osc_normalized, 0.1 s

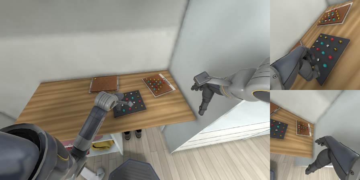R 390 -181 297, 0 0 -100, 100 2 0, 96, tips 15 -12 123, 21 106 124, 4 106 125, -13 107 122, -28 104 102. L 445 175 58, 0 0 -100, -100 -4 0, 11, tips 17 -28 106, 17 -66 108, 7 -44 74, -10 -40 66, -22 -39 60. Base. Camera 110 15 619, 65 13 -75, 19 -98 0

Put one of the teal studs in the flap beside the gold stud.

[0.000, 0.000, 0.000, 0.000, 0.000, 0.000, -1.00, 0.000, 0.000, 0.000, 0.000, 0.000, 0.000, 0.000, 0.000, 0.000, 0.000, 0.000, 0.000, 0.000, 0.000, 0.000, -0.019, -0.028, -0.043, 0.001, -0.002, -0.024, 0.76, 0.000, 0.000, 0.000, 0.000, 0.000, 0.000, 0.000, 0.000, 0.000, 0.000, 0.000, 0.000, 0.000, 0.000, 0.000, 0.000, 0.000, 0.000]
